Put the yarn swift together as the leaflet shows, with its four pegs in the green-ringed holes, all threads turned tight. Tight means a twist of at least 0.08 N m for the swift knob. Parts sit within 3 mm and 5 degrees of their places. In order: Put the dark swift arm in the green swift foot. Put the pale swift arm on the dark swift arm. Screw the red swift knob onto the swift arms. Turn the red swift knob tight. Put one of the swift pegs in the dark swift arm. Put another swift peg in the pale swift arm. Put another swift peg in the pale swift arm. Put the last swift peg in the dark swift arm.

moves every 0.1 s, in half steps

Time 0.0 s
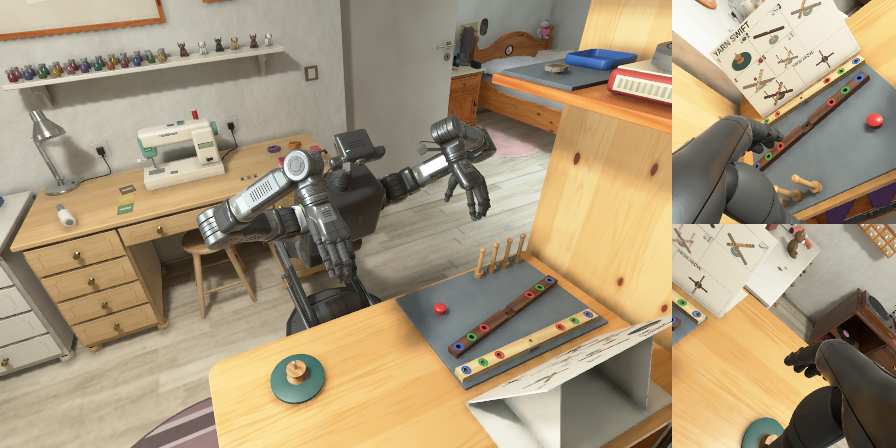C534 R492637420500600500546500411096t515488623i521606624m504606625r487607622l472604602e416633453 L581650489500600500454500589096t515512623i521394624m504394625r487393622l472396602e614636564

R498502496 L498500498
R500500498 L496492498498502502500
L478466495487506509500
L448420495469512522500
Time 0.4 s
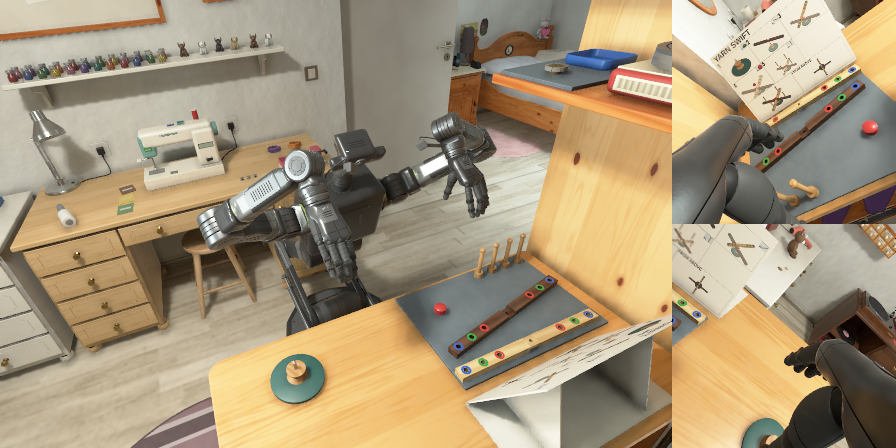C534 R493637420500600500546500411096t515488623i521606624m504606625r487607622l472604602e417633453 L578646488495600494456503590096t515512623i521394624m504394625r487393622l472396602e614636565

L418370505450520537500
L394328526439530547500
L387310556435536550500e494490530
R498502498 L391314578439538549500e496492532
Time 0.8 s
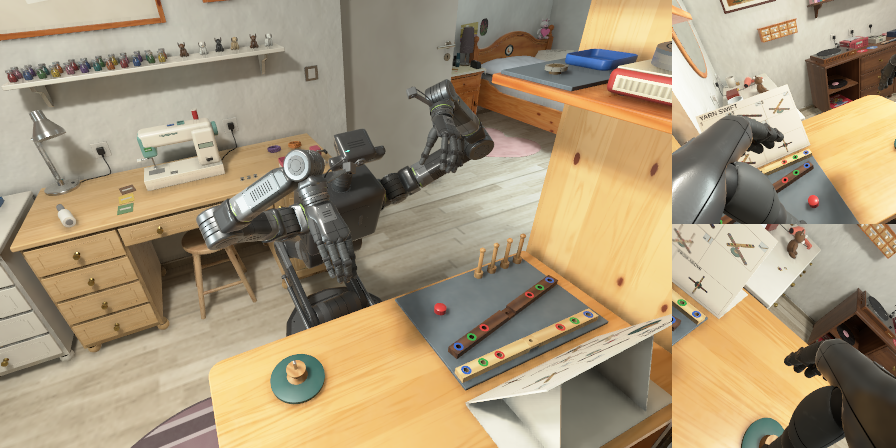C534 R492637420500600500546500411096t515488623i521606624m504606625r487607622l472604602e417633453 L556611494461583460470530591096t515512623i521394624m504394625r487393622l472396602e612634568

L413344587449536543500e498498528
L444396567468526530500
L472450534485514515500
L492486508
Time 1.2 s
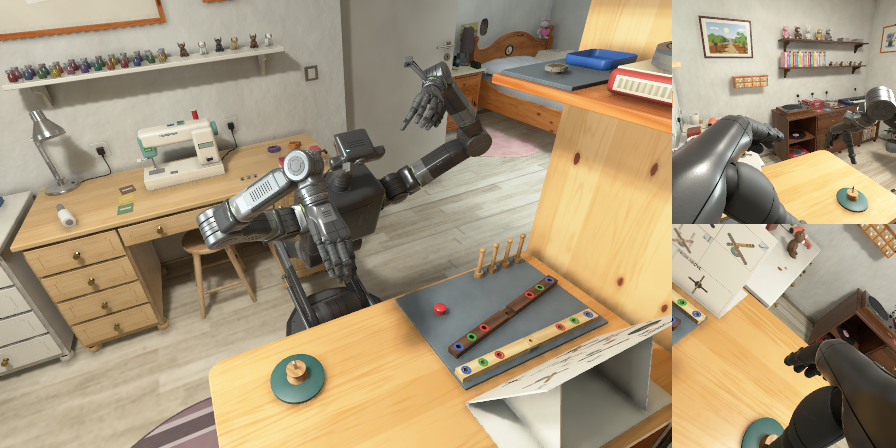C534 R492637420500600500546500411096t515488623i521606624m504606625r487607622l472604602e416633453 L545592506442566453477543587096t515512623i521394624m504394625r487393622l472396602e612632571

L498498498500502502500
hold
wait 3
L498502494
L498502492
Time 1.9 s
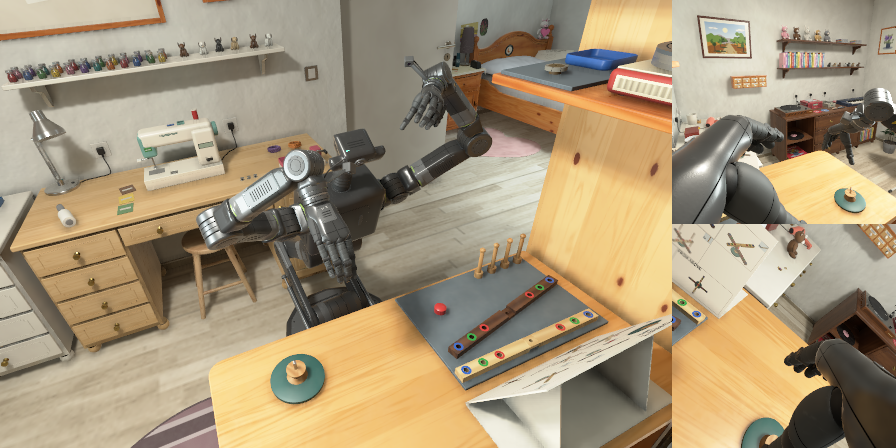C534 R492637420500600500546500411096t515488623i521606624m504606625r487607622l472604602e416633453 L545591506441565453478543588096t515512623i521394624m504394625r487393622l472396602e612633571

hold
L498500494
hold
hold
R500502496 L498498498
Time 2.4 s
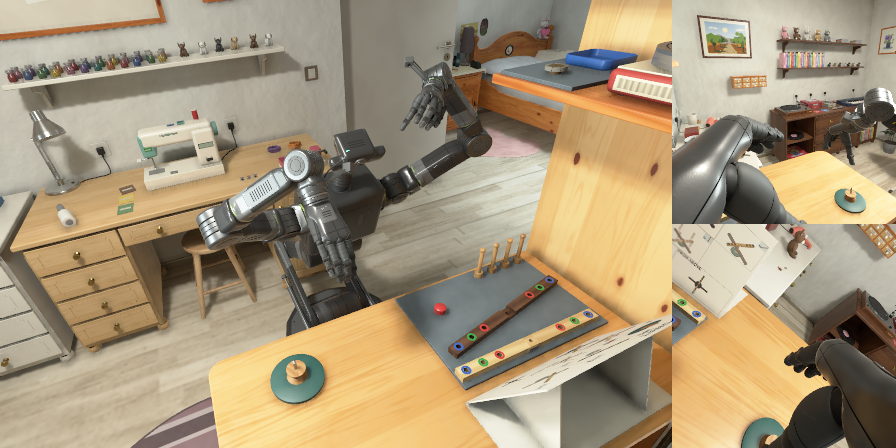C534 R492637420500600500546500411096t515488623i521606624m504606625r487607622l472604602e416633453 L545592505441565453478543588096t515512623i521394624m504394625r487393622l472396602e612633571

R500504496 L498494498
Re500492502 L496490500e505498490
Re496486504 L496484500e505494486
Re494482506 L496480500498500500500e505488490
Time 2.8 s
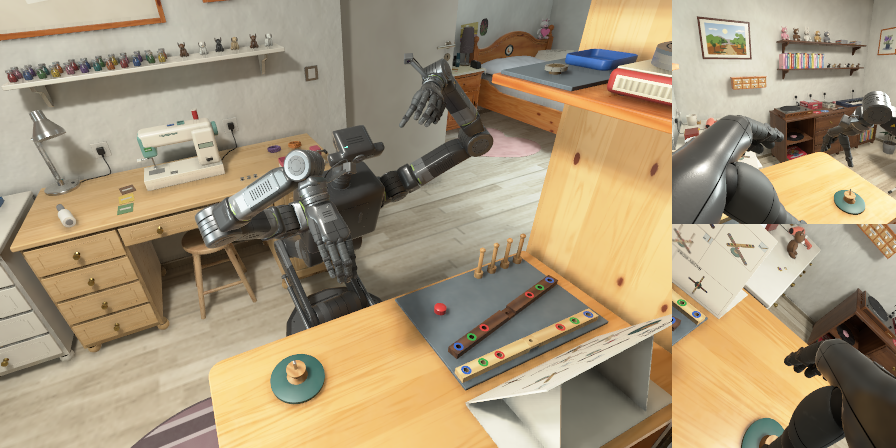C534 R493637420500600500546500411096t515488623i521606624m504606625r487607622l472604602e416632453 L545589506441565453478543588096t515512623i521394624m504394625r487393622l472396602e612631569

R498506496e494482506 L498478498e502486494
Re492478506 L498474496e500480496
Re492474508 L498470498e500476498
Re490472507 L498464498e498470500
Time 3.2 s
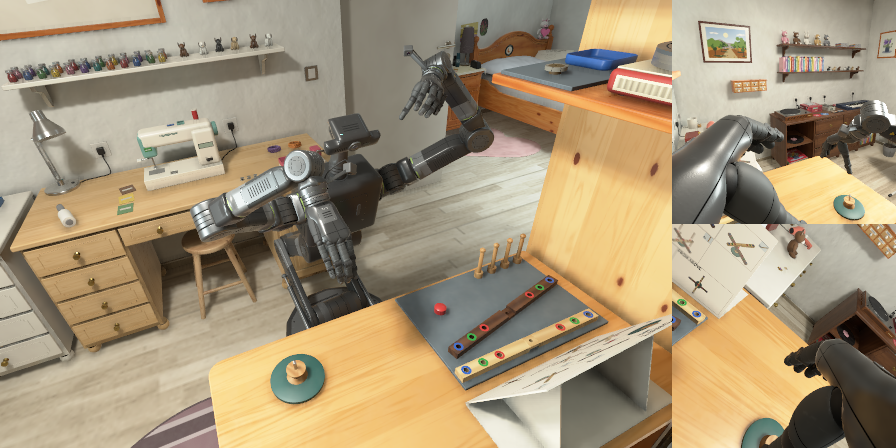C534 R493637420500600500546500411096t515488623i521606624m504606625r487607622l472604602e413628454 L545583507441565452477544587096t515512623i521394624m504394625r487393622l472396602e611627567

Re489470509 L498462498e498468502
Re489466509 L498460496e498466502
Re489466509 L500458496e498464504
Re489464509 L500456494e496462504
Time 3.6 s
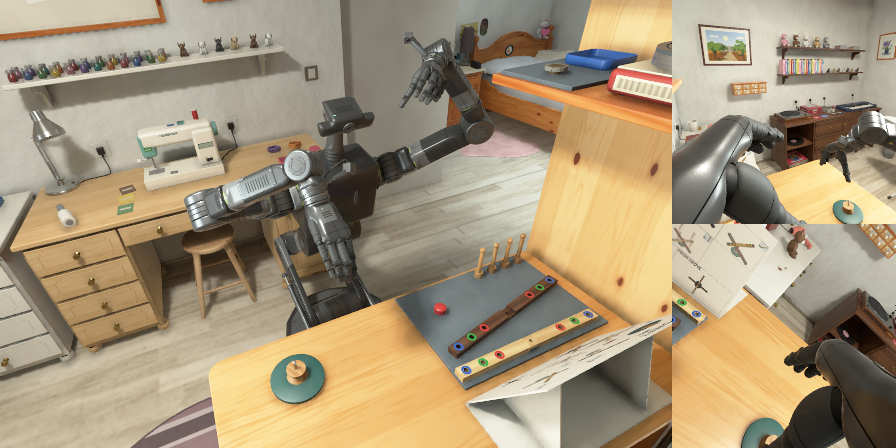C534 R492637420500600500546500411096t515488623i521606624m504606625r487607622l472604602e410622456 L544574507441565452478544587096t515512623i521394624m504394625r487393622l472396602e611619567

Re489464509 L500454494e496462504
Re491464510 L498454494e496460504
Re491462510 L498452496e496458506
Re491462510 L500454494e496460506
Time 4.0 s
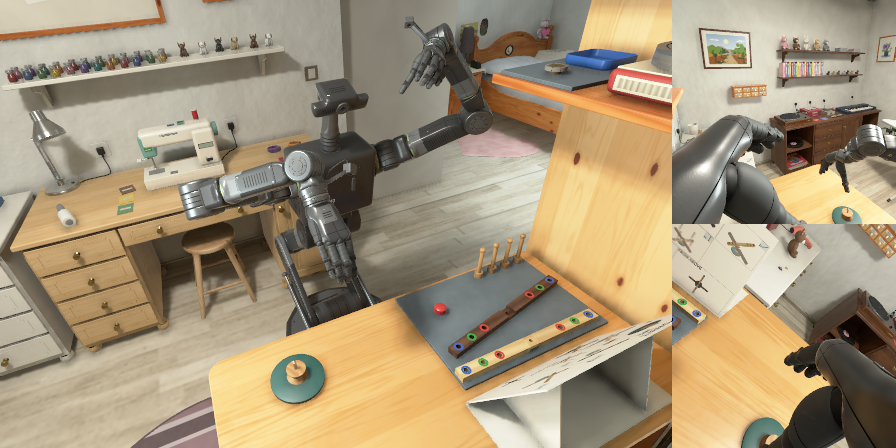C534 R492637420500600500546500411096t515488623i521606624m504606625r487607622l472604602e408615458 L544565507441565452478544587096t515512623i521394624m504394625r487393622l472396602e609610567

Re493462510 L500454494e496462504
Re494464508 L500456494e494462502
R498500498e494466508 L500456494e494462500
R498500498e496468506 L500458494e496464500
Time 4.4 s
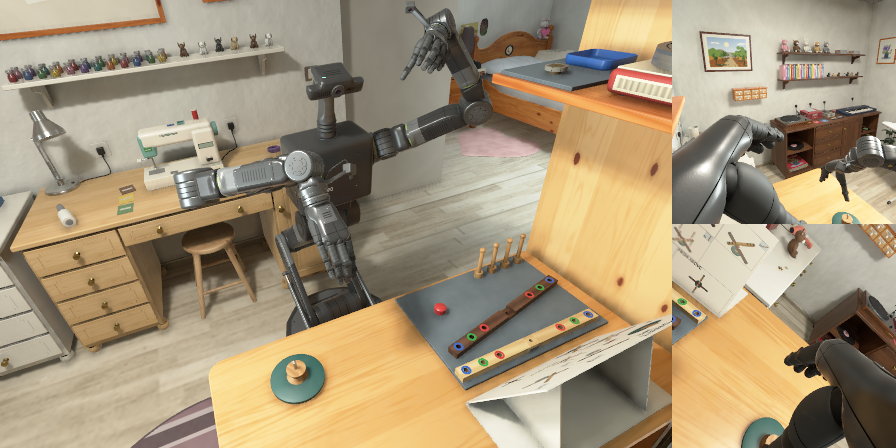C534 R492637420500600500546500411096t515488623i521606624m504606625r487607622l472604602e406608460 L545556506441565452478543587096t515512623i521394624m504394625r487393622l472396602e608602566

Re496464506 L500458494e496464502
Re498466506 L500462494e498466504
Re498470504 L500466494e498470502
R500500496e498476504 L498470494e496474498
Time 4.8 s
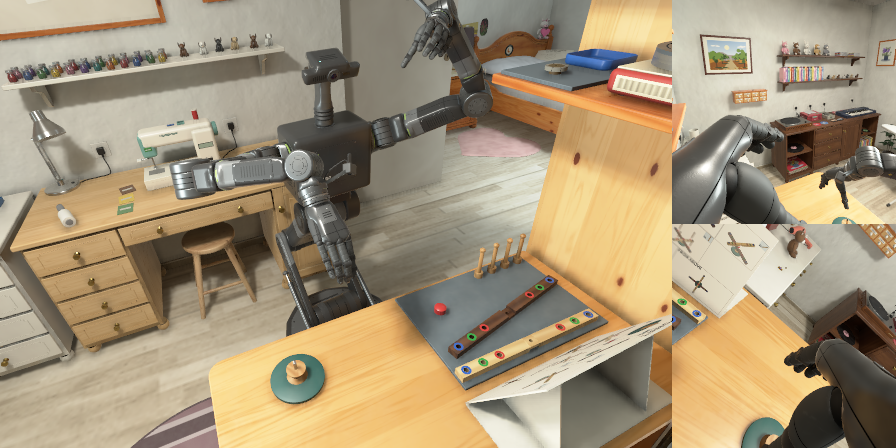C534 R492637420500600500546500411096t515488623i521606624m504606625r487607622l472604602e405602461 L545548506441565452478544587096t515512623i521394624m504394625r487393622l472396602e607595566

Re500478504 L498472494502500500500e496478496
R498500498e500482502 L498478494e498482496
Re500482502 L500480496e498484498
L498486496e500490498
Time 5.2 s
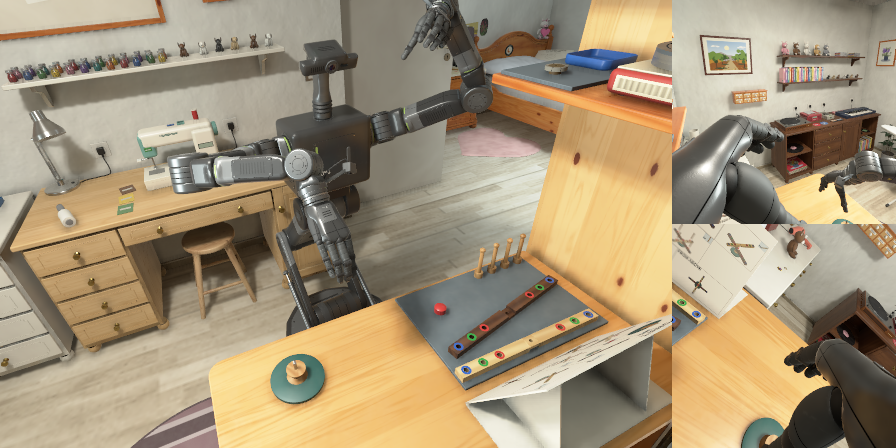C534 R492637420500600500546500411096t515488623i521606624m504606625r487607622l472604602e405598462 L545544506441565453478543587096t515512623i521394624m504394625r487393622l472396602e606591564

L500492494e498496494
R500498496 L498494494e500500496
Le500502498
hold
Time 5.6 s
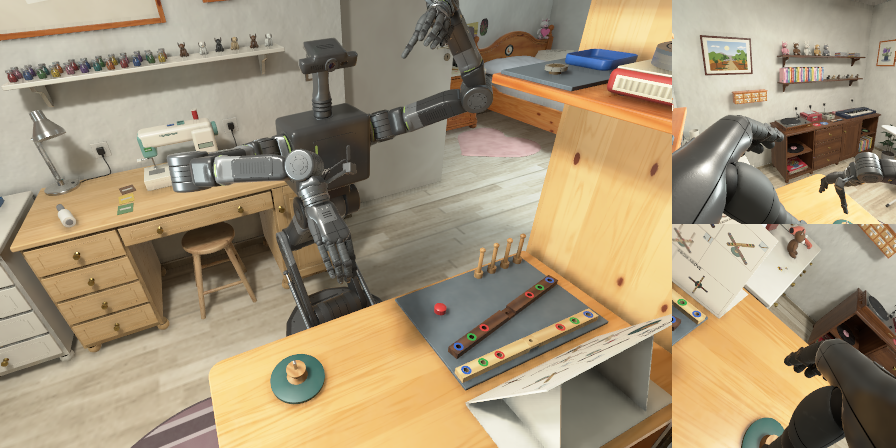C534 R493637420500600500546500411096t515488623i521606624m504606625r487607622l472604602e405598462 L545543505441565453477543587096t515512623i521394624m504394625r487393622l472396602e606590563

hold
hold
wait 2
R502502498502502496500
R506504504508504492500
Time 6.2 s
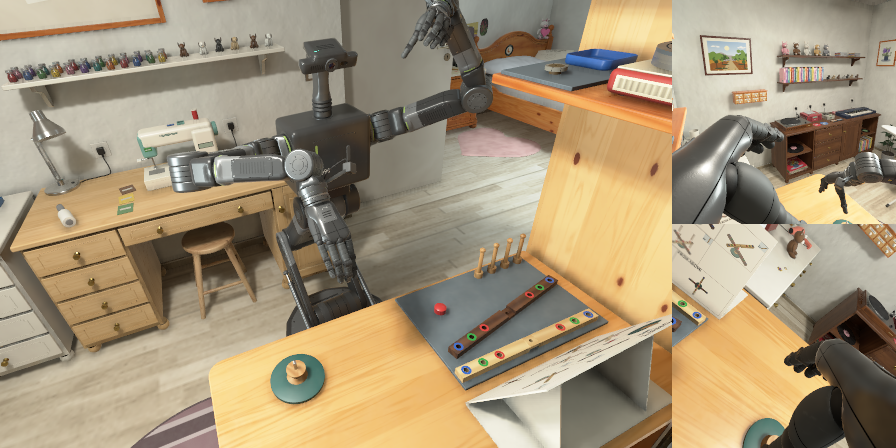C534 R493637420501600501545500411096t515488623i521606624m504606625r487607622l472604602e404598462 L545543505441565453477543587096t515512623i521394624m504394625r487393622l472396602e606590562

R513508511515506485500
R523508517521508477500e498502500
R531508524528514468500e496506500
R536504530536518462500e492506502
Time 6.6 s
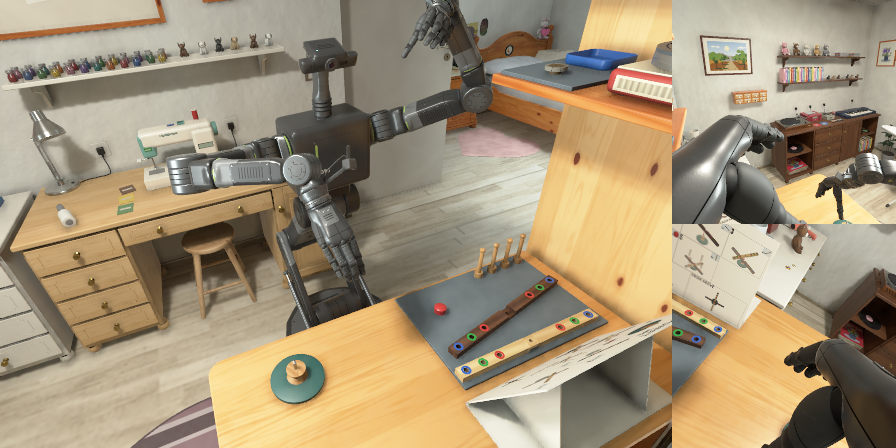C534 R499638425520597516539507408096t515488623i521606624m504606625r487607622l472604602e404599462 L545543505441565453477543587096t515512623i521394624m504394625r487393622l472396602e606590563

R542502534547522457500e494510500
R548490535555528451500e490510501
R550480535563534446500e488514501
R548470531573540442500e488516501
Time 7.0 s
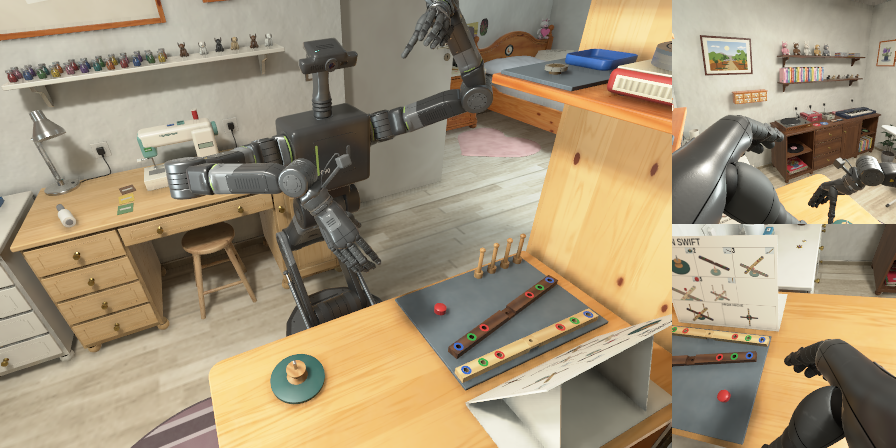C534 R510635434556571542527532409096t515488623i521606624m504606625r487607622l472604602e402602462 L545543505441565453477543587096t515512623i521394624m504394625r487393622l472396602e606590562

R547458523584546439500e484516503
R540446508592550437500e484520503
R533438492600552438500e484520503
R520432469608556438500e482520505
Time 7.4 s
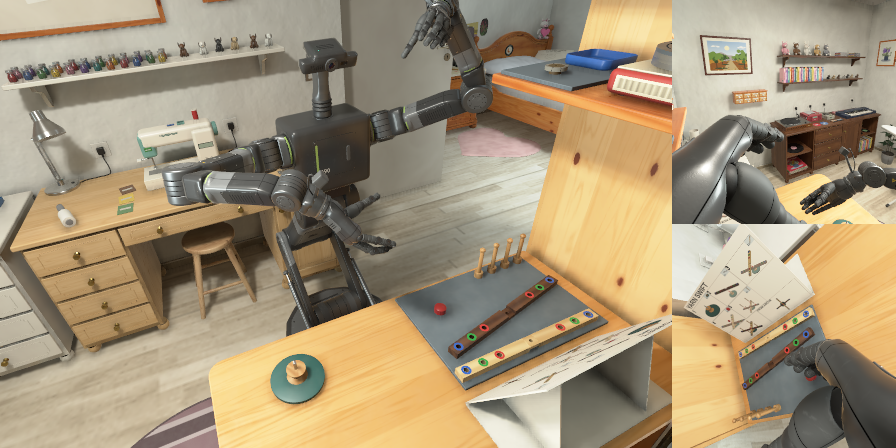C534 R520621435590508542522574437096t515488623i521606624m504606625r487607622l472604602e399606462 L545543505441565453478543587096t515512623i521394624m504394625r487393622l472396602e606590562

R505432448618558437500e482522505
R488444427624558437500e480524507
R471454408630560435500e482522507
R454476393634560436500e480520507
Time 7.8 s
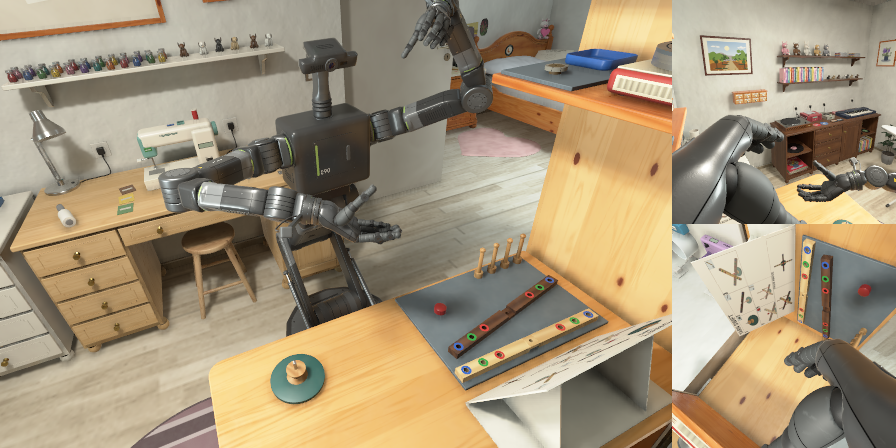C534 R517607418587453482547588499096t515488623i521606624m504606625r487607622l472604602e395610463 L545543505441565453477543587096t515512623i521394624m504394625r487393622l472396602e606590562

R436498386636558434500e482518507
R423524383636558432500
R412552389634560432500
R407574403632560431500
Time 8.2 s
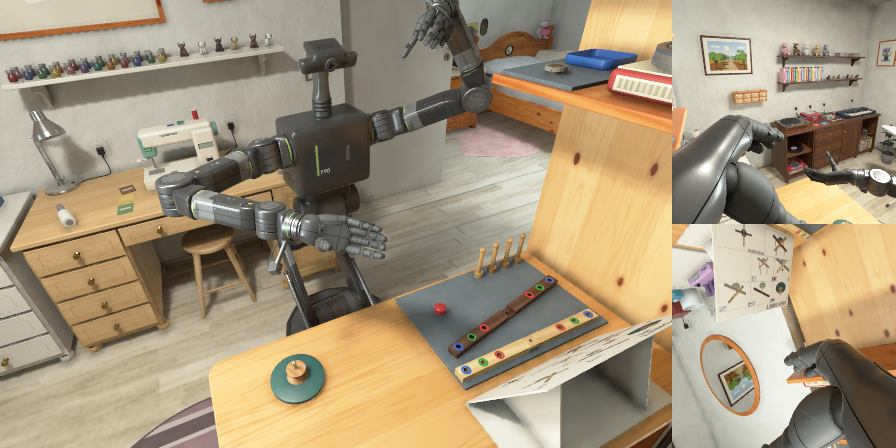C534 R499614393543474414588534533096t515488623i521606624m504606625r487607622l472604602e391615465 L545543505441565453478543587096t515512623i521394624m504394625r487393622l472396602e606590562

R402594418626560431500
R401606438620562431500e481518511
R404616458614564434500e483512511
R411618479606566440500e483508511
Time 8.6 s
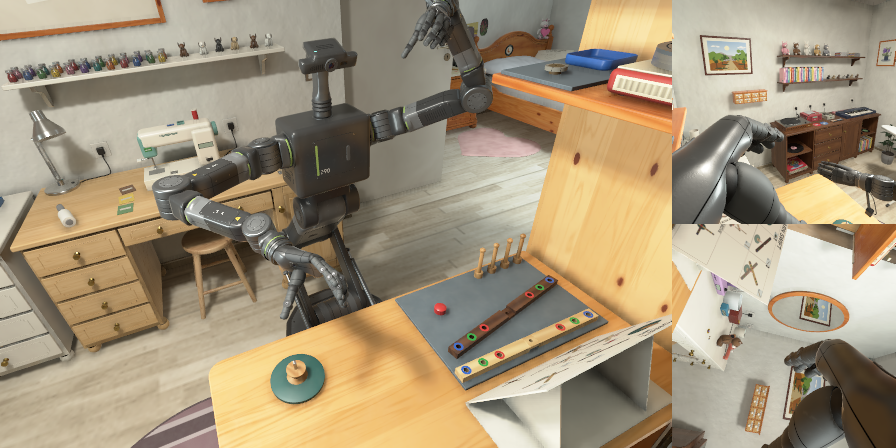C534 R478638382505542410596474493096t515488623i521606624m504606625r487607622l472604602e387618468 L545543505441565453478543587096t515512623i521394624m504394625r487393622l472396602e606590562

R414618495595566445500e481510513
R419618509587564451500e481512513
R427608522580562459500e485508511
R434598530572560466500e485506511
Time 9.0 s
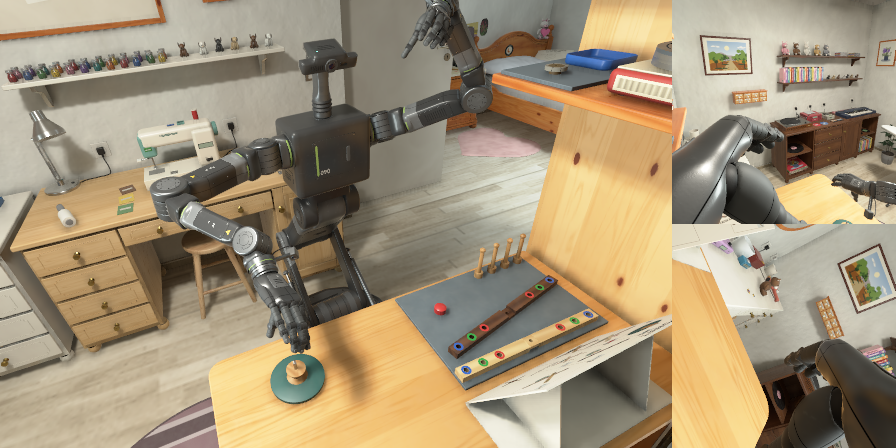C534 R462663387494587451569467435096t515488623i521606624m504606625r487607622l472604602e384620470 L545543505441565453478543587096t515512623i521394624m504394625r487393622l472396602e605591562

R440586537564556474500e492504508
R448576537555550479500
R458562538547542485500
R466552534537536488500
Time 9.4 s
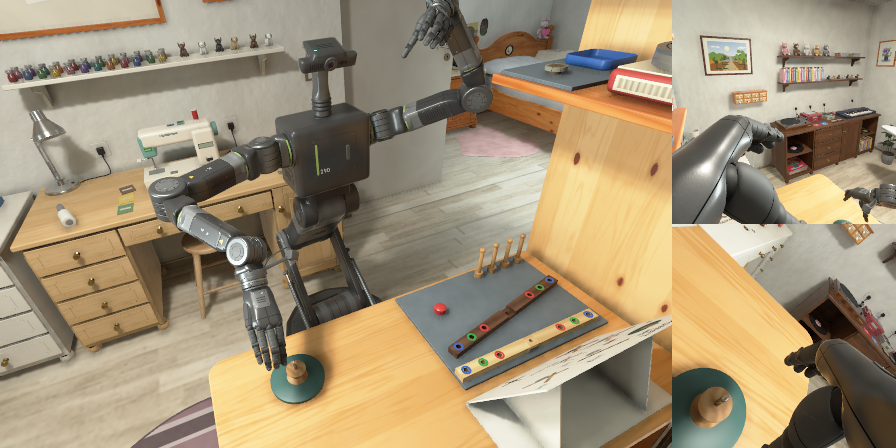C534 R452678397497599487538489408096t515488623i521606624m504606625r487607622l472604602e382621472 L545543505441565453477543587096t515512623i521394624m504394625r487393622l472396602e606590563

R474536527529528492500
R481524519520520495500
R489514509512512499500
R496508504
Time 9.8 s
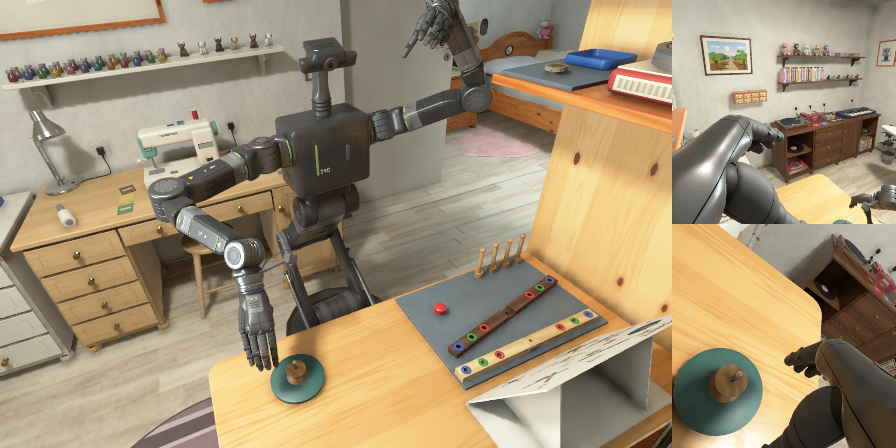C534 R449682401500600499525499403096t515488623i521606624m504606625r487607622l472604602e381622472 L545543505441565453477543587096t515512623i521394624m504394625r487393622l472396602e606590563

R500504498502500500500
hold
hold
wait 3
R498502494
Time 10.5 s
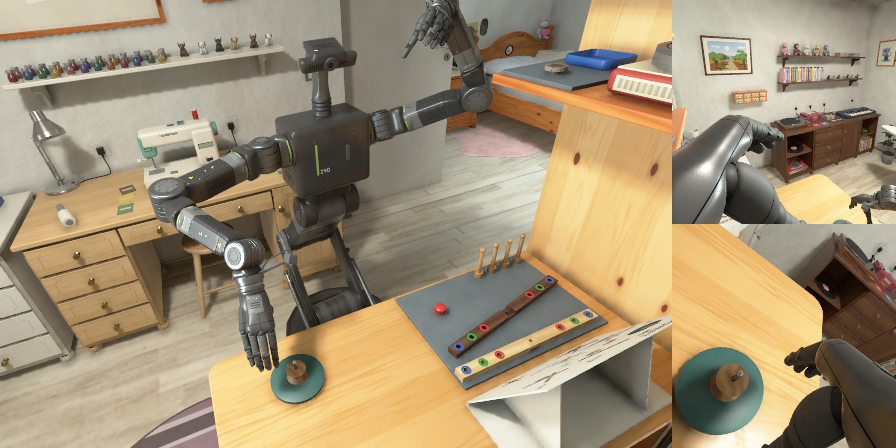C534 R449682401500600500526500403096t515488623i521606624m504606625r487607622l472604602e381622472 L545543505441565453477543587096t515512623i521394624m504394625r487393622l472396602e606590563

hold
hold
hold
B502502500
B508508501
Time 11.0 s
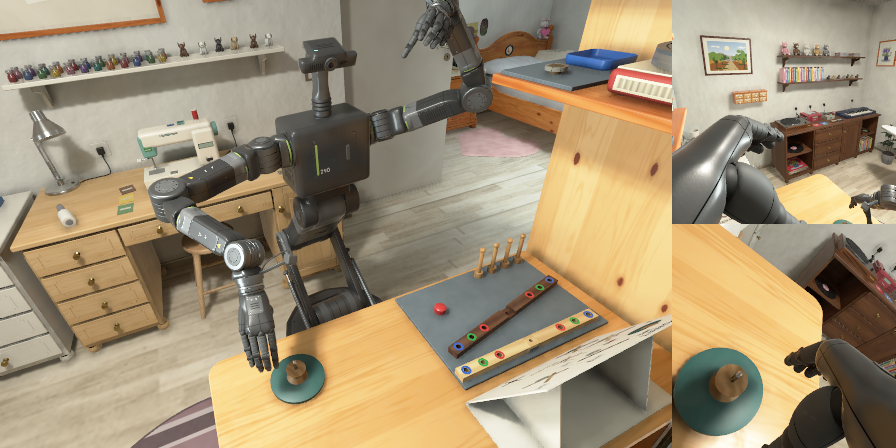C534 R449682401500600500526500403096t515488623i521606624m504606625r487607622l472604602e381622472 L545543505441565453478543587096t515512623i521394624m504394625r487393622l472396602e606590563

B517517501
B526527502
B534537503
B539544503
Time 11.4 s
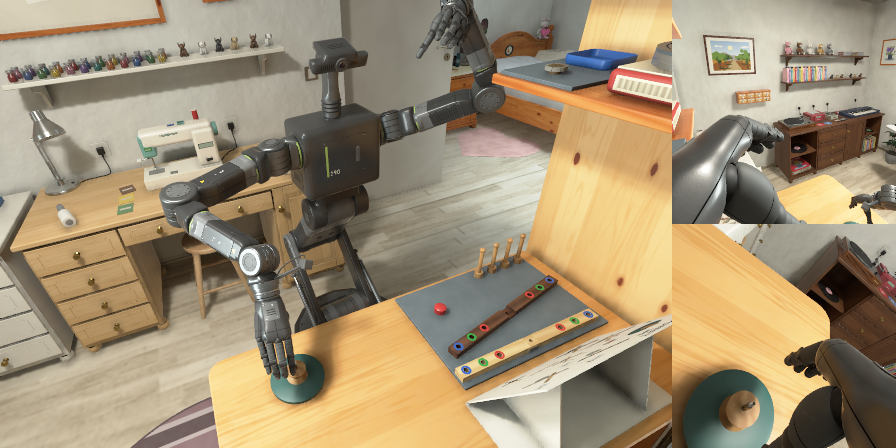C534 R462683395500600500526500404096t515488623i521606624m504606625r487607622l472604602e395622467 L557543500441566453477543588096t515512623i521394624m504394625r487393622l472396602e619591559

B542548503
B544550503
B544549504
B541544503
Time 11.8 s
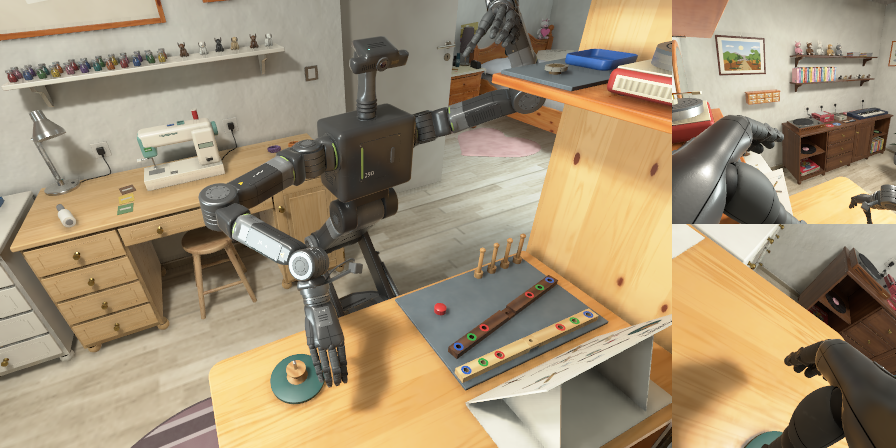C534 R491683389500600500527500404096t515488623i521606624m504606625r487607622l472604602e421622460 L586543495441565452476543587096t515512623i521394624m504394625r487393622l472396602e645591554

B536539503
B529531502
B521522502
B512512501
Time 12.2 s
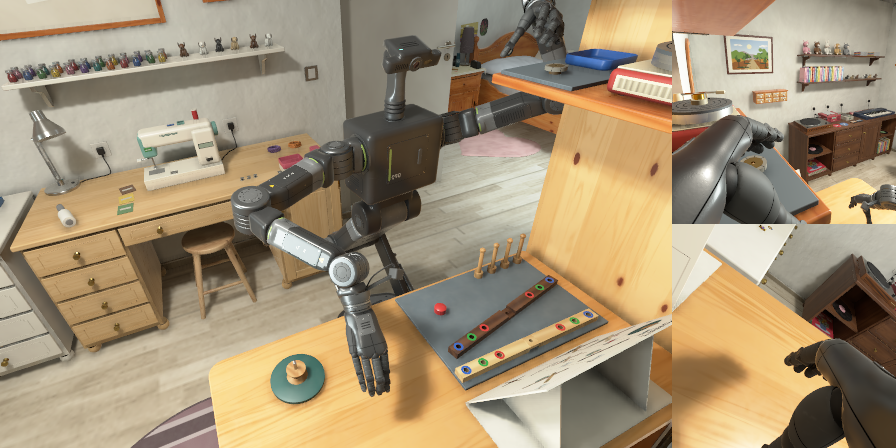C534 R510683384499600500528500404096t515488623i521606624m504606625r487607622l472604602e439622455 L605544490441565452476543587096t515512623i521394624m504394625r487393622l472396602e663590550

hold
hold
hold
hold
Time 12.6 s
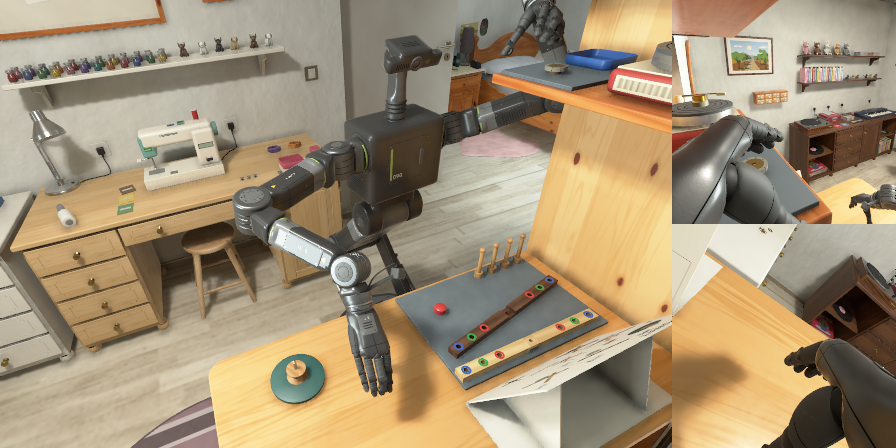C534 R510683384500600500528500404096t515488623i521606624m504606625r487607622l472604602e441622455 L603543491442565452476543587096t515512623i521394624m504394625r487393622l472396602e664590550

L510500499
hold
hold
hold
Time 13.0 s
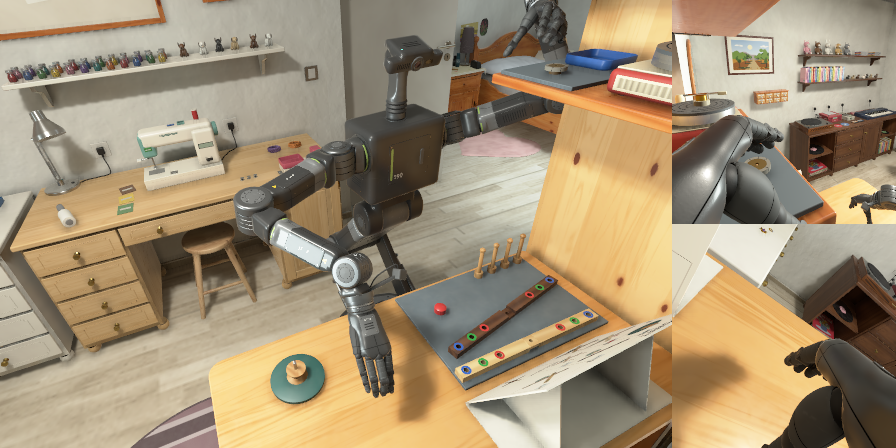C534 R511683383500600500528500404096t515488623i521606624m504606625r487607622l472604602e441622454 L605543490442565452476543587096t515512623i521394624m504394625r487393622l472396602e664591550

hold
R523500515500496500500t500505501i500495501m500494500r500494500l500496502
R550502531500494500500t500511501i500489501m500489500r500489500l500492504
R583504551500490500500t500511501i500488501m500488500r500488500l500493504
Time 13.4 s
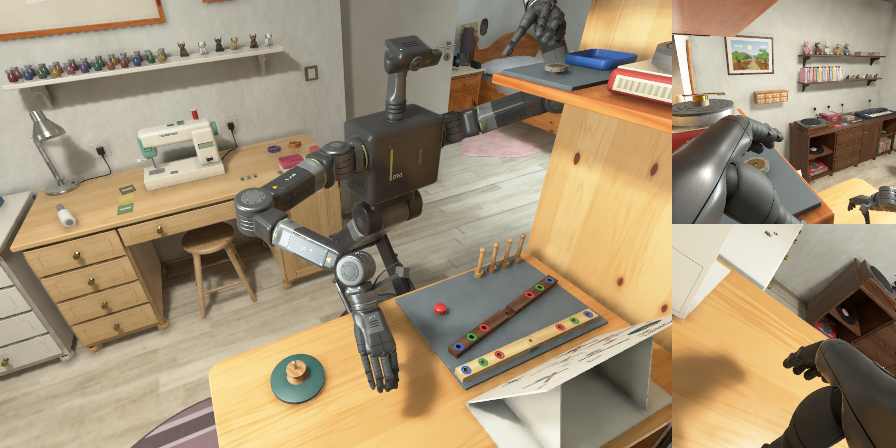C534 R515683386500600500530500405091t515494624i521599626m504600625r488600622l472600604e443622453 L604543490442565452476543587096t515512623i521394624m504394625r487393622l472396602e664591550

R601506562500488500500t500512500i500488500m500488500r500488500l500495502
R612508569500484500500t500512500i500489500m500488500r500488500l501494503e552504465
R614510569500484500500t500508500i500496500m500493500r500494500l501493503e564506462
R614512571500484500500t500511500i500495500r500494500l500490502e570506462
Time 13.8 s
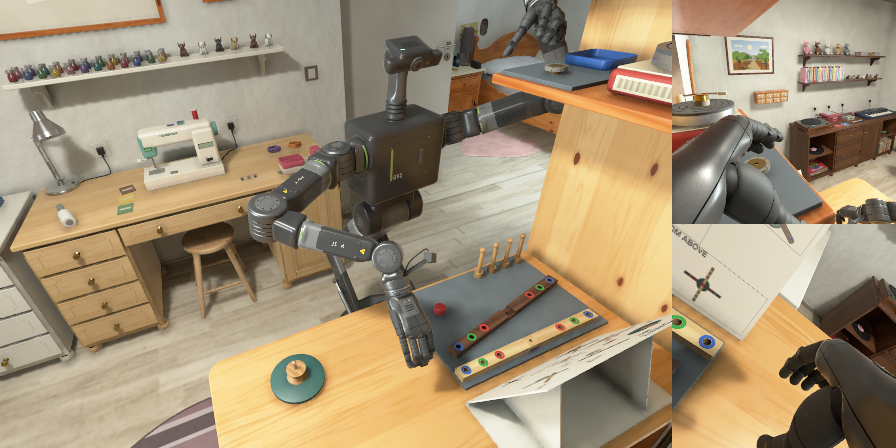C534 R536685399500600500539500408063t515508624i521586626m504586625r488586622l472592608e453624446 L605543490442565452476543587096t515512623i521394624m504394625r487393622l472396602e664591550

R612514571500486500500t500501500i500499500m500498500r500498500l500495501e574512464
R612518571500486500500t500502500i500496500m500496500r500497500l500496500e584514465
R612518569500484500500t501513499i500493500m500495500r500498500e590516469
R612518569500484500500t500501500i500499500m500498500e596516473
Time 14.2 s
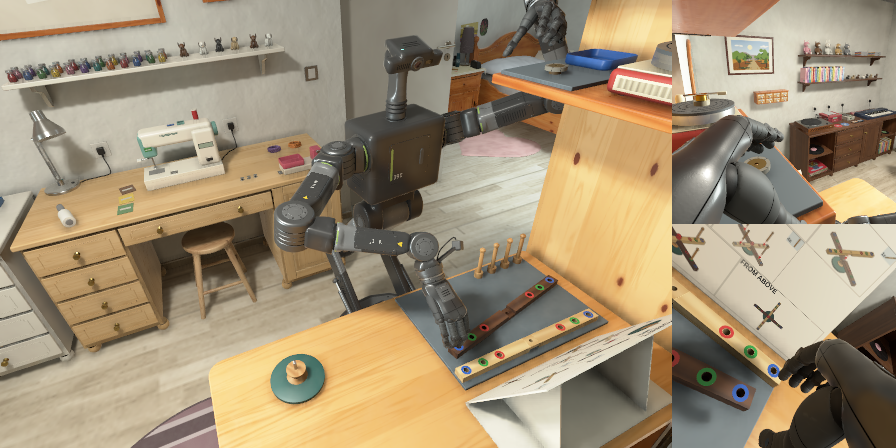C534 R556689411500600500547500412056t515512624i521583626m504583625r488583622l473585609e469626439 L605543490442565452476543587096t515512623i521394624m504394625r487393622l472396602e664591550

R612518569500484498500i500501500e599518480
R610524570500486498500i500502500e603522486
R610524568500486500500e607522492
R606524566500486500500e606524500
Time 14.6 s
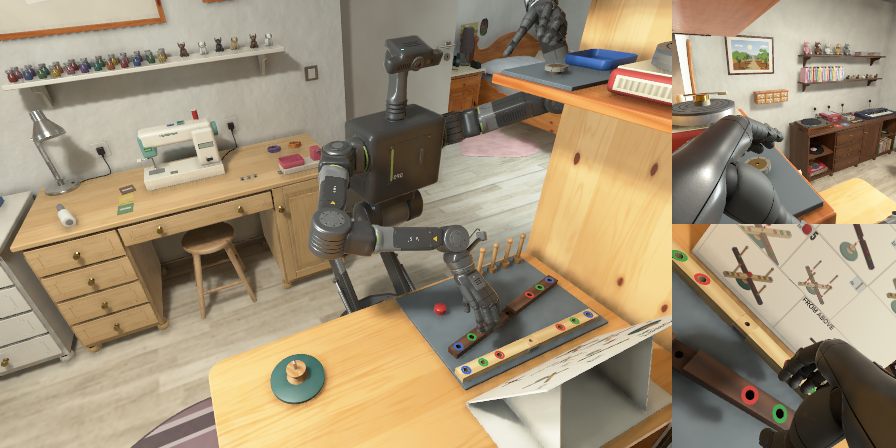C534 R582694426500600500557500418054t515513624i521582626m504582625r488582622l473584609e490630436 L605543490442565452476543587096t515512623i521394624m504394625r487393622l472396602e664591550

R599522562500486500500e598522508
R579518551500488498500e580518511
R554512535500492498500
R527506520
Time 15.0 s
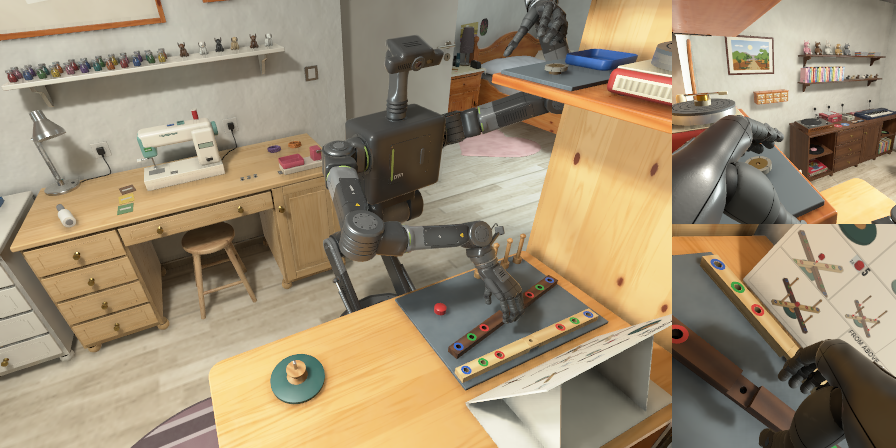C534 R599698436500600500564500423054t515513624i521582626m504582625r488582622l473584609e507634438 L605543490442565452476543587096t515512623i521394624m504394625r487393622l472396602e664591550

hold
hold
R496498500
hold
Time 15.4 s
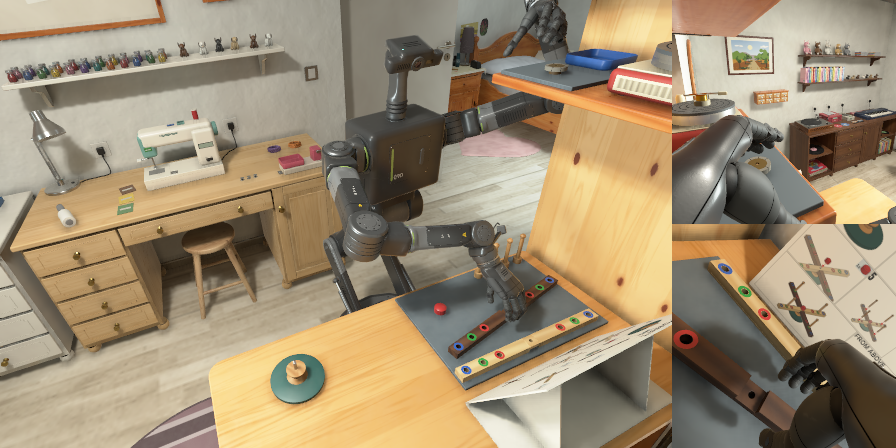C534 R600698437500600500564500423054t515513624i521582626m504582625r488582622l473584609e508634438 L605543490442565452476543587096t515512623i521394624m504394625r487393622l472396602e664590550

hold
hold
R496496504
hold
hold
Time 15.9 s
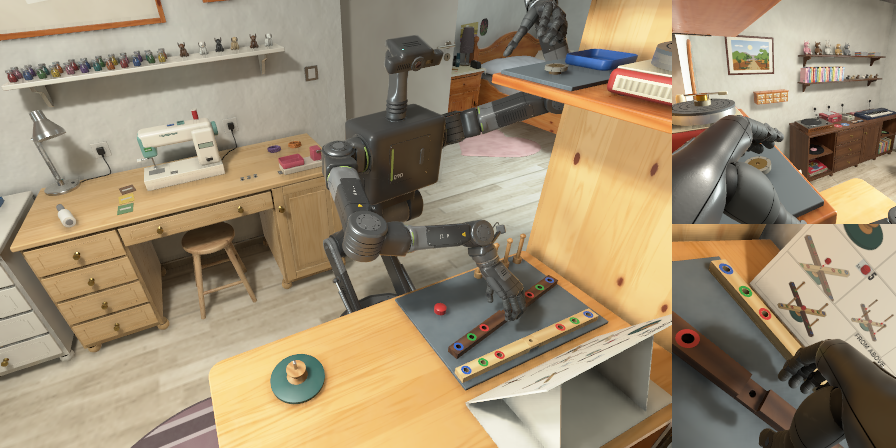C534 R600698438500600500564500423054t515513624i521582626m504582625r488582622l473584609e508634438 L605543490442565452476543587096t515512623i521394624m504394625r487393622l472396602e664591550

R498496500
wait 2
R498516494498502500500t500505500i500496500m500495500r500496500l500496500
R497532488498504500500i500495500r500495500
R497544490500504500500t500505500i500495500m500495500r500495500l500496500
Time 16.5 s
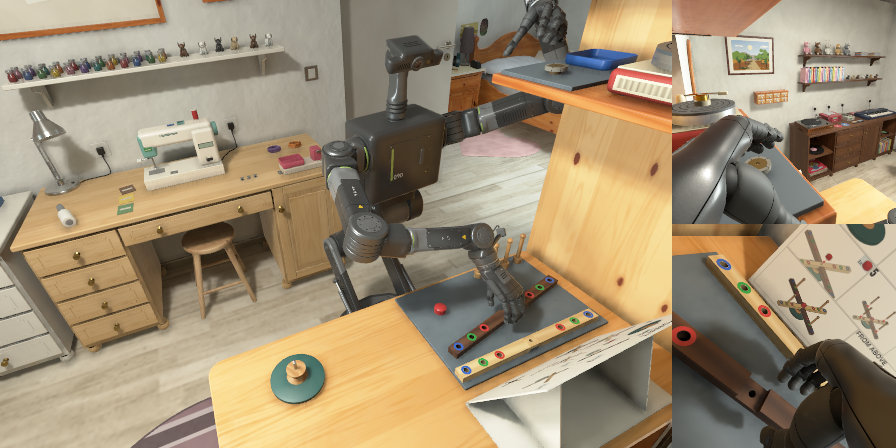C534 R600701436500600500563500423047t515516625i521578626m504578625r488579622l473581609e508636438 L605543490442565452476543587096t515512623i521394624m504394625r487393622l472396602e664591550

R498538496t500504500i500494500m500495500r500495500l500496500
R498524502t500504500i500494500m500495500r500495500l500496500
Rt500504500i500494500m500495500r500495500l500496500
Rt500504500i500494500m500495500r500495500l500496500
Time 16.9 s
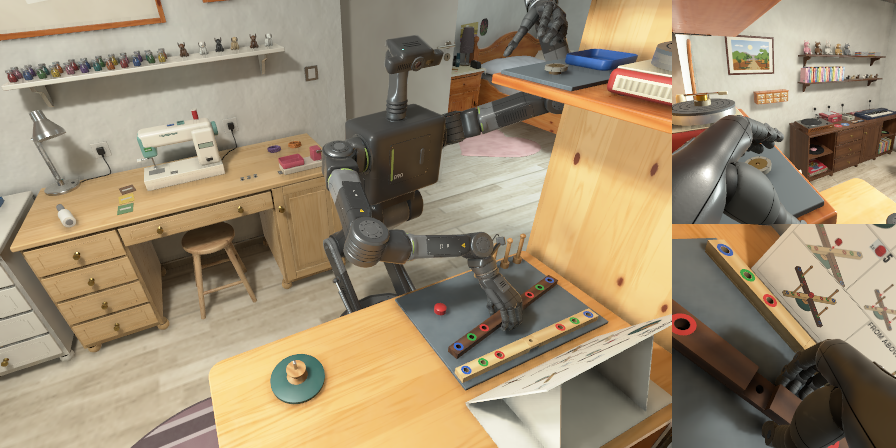C534 R600707436500600500563500422036t515521625i521571626m504572625r488573622l473576609e509640439 L605543490442565452476543587096t515512623i521394624m504394625r487393622l472396602e664591550

Rt500504500i500494500m500495500r500495500l500496500
Rt500504500i500496500m500495500r500495500l500496500
Rt500505500i500500499m500495500r500495500l500495500
Rt499500500m500495500r500495500l500495500
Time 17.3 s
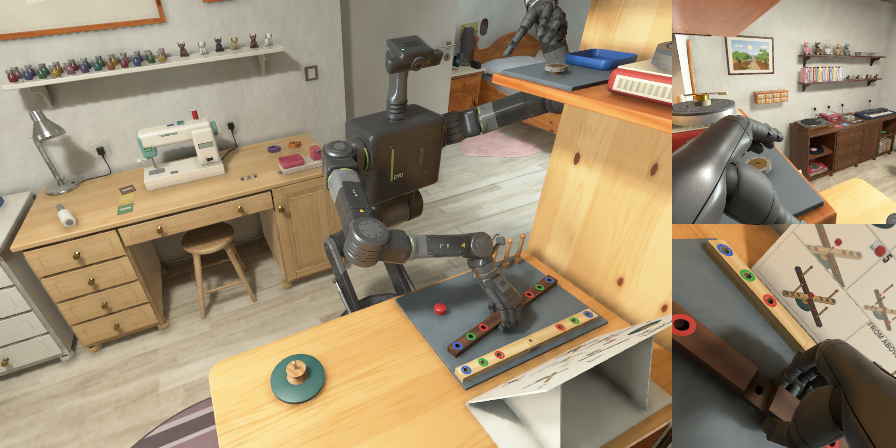C534 R600707436500600500563500422028t515524625i521568626m504566626r488566622l472571609e509640439 L605543490442565452476543587096t515512623i521394624m504394625r487393622l472396602e664591550

Rt500506499i500495499m500499499r500494500l500493500
Rt501518495i500488498m500496498l500493500
Rt503530490i499484496m500493497r500496499
Rt503532488i499483495m500492497r500495498
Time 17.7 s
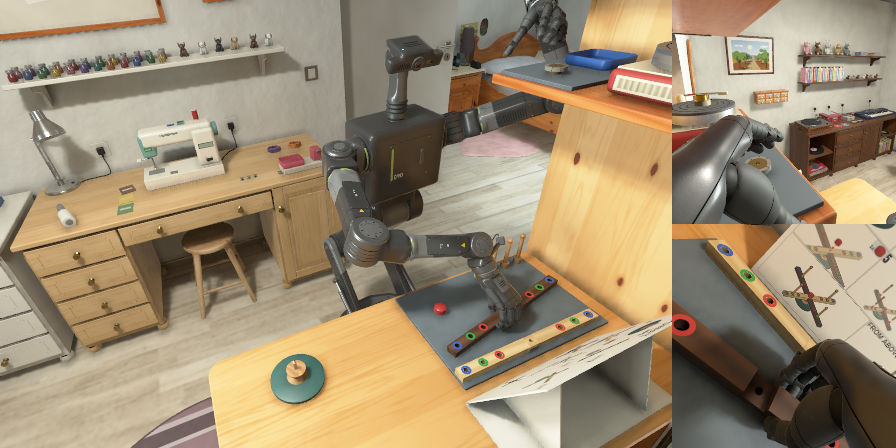C534 R600707436500600500563500422025t515525624i521565625m504565625r487563622l472562609e509640439 L605543490442565452476543587096t515512623i521394624m504394625r487393622l472396602e664591550

Rt503532488i499482494m500492497r500494498l500499500
Rl500499500
hold
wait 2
R498494500
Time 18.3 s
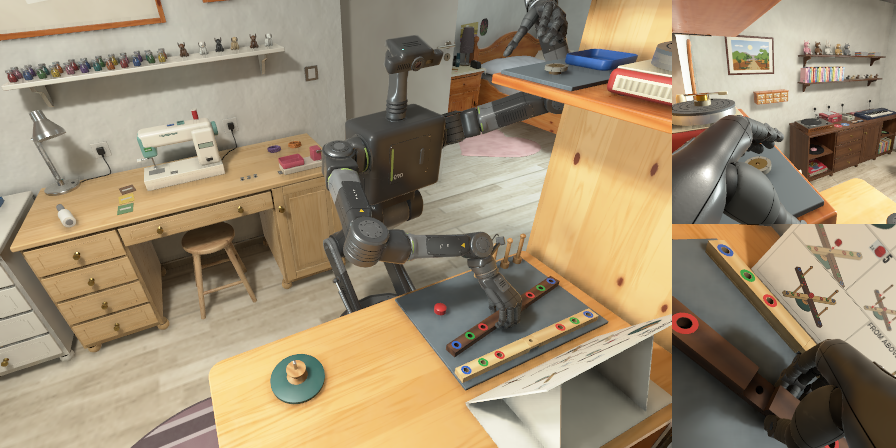C534 R600707436500600500563500422024t516526624i520566625m504565625r487563622l472561609e508640439 L605543490442565452476543587096t515512623i521394624m504394625r487393622l472396602e664591550

R498490500
R498476500
R496464500e498476494
R490450499t501531488r501495498e492468492
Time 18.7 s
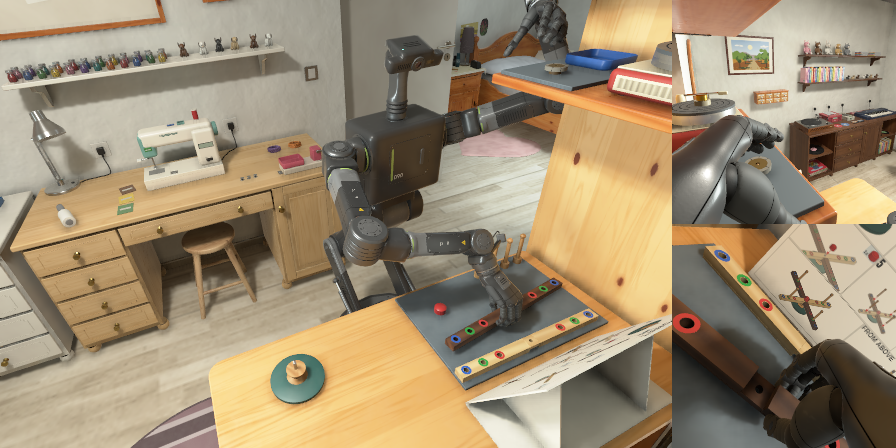C534 R600703435500600500562500422024t517526624i520566626m503564625r487562622l472561609e508637439 L605543490442565452476543587096t515512623i521394624m504394625r487393622l472396602e664591550

R484442499e484466491
R476444497e476470493
R472454494e472474492
R480470495
